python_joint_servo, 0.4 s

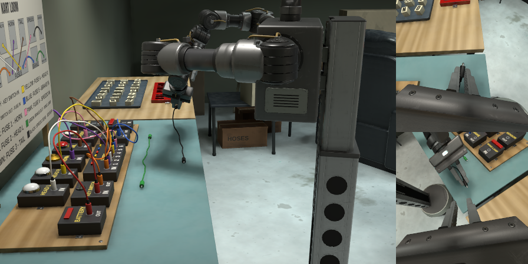R joints 112 75 -107 105 -65 37 47, 462 -389 180, 8 64 -76, 99 -13 0, 23. L joints 88 -14 -101 80 -38 -17 88, 489 -281 86, 24 -65 -72, -97 -10 -24, 12. Torso joints 707. Base. Camera 10 1455 536, 21 -93 -30, -98 -22 -1
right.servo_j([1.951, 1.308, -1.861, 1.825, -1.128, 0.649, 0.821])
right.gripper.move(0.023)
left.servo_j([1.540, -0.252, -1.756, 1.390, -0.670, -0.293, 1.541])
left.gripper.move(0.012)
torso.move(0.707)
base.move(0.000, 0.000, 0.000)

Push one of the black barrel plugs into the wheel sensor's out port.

left.servo_j([1.711, -0.157, -1.852, 1.547, -0.647, -0.311, 1.203])
left.gripper.move(0.000)
